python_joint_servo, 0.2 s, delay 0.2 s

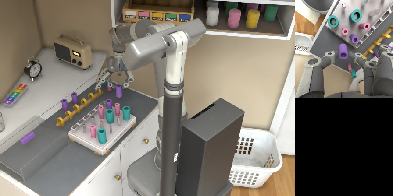R joints 25 16 10 103 -18 69 -84, 576 -129 995, 5 4 -100, 65 76 6, 25, tips 0 -27 175, 30 105 171, 0 21 177, -30 105 171. Torso joints 684. Base. Camera -505 680 1986, 57 -53 -62, -68 -74 1
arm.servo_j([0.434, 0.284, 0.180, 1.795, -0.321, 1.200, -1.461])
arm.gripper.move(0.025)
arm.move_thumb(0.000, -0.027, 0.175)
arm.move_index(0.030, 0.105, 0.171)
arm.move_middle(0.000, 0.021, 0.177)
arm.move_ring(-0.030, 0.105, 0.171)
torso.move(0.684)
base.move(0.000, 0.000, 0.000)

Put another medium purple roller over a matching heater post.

arm.servo_j([0.391, 0.047, 0.224, 2.086, -0.253, 1.138, -1.451])
arm.gripper.move(0.010)
arm.move_thumb(0.000, -0.017, 0.172)
arm.move_index(0.030, 0.098, 0.175)
arm.move_middle(0.000, 0.007, 0.172)
arm.move_ring(-0.030, 0.096, 0.176)
